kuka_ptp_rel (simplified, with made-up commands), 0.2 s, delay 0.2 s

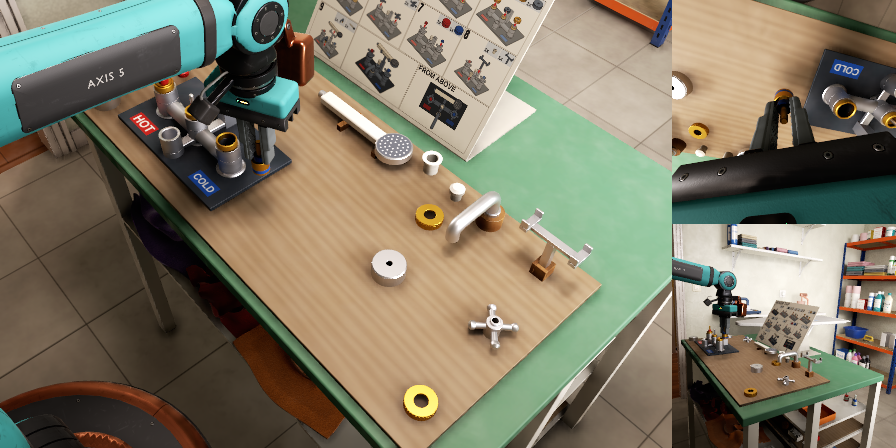R joints -9 -13 112 0 81 -21, 519 73 142, 0 -1 -100, -50 87 -1, 16. Camera 198 -506 790, 39 49 -78, 79 -61 1

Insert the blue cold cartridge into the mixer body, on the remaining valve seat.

PTP_REL {A1 -3.22, A2 1.11, A3 -0.64, A4 -0.01, A5 -0.48, A6 3.22}
GRIP(7.4)
